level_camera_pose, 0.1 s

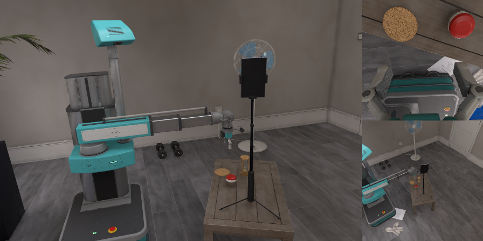R 247 680 1532, 1 100 0, 18 0 -98, 70. Camera 1295, -2 31 95, 100 6 0
R562670633501600500518500402070

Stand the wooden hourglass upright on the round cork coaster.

R562677633
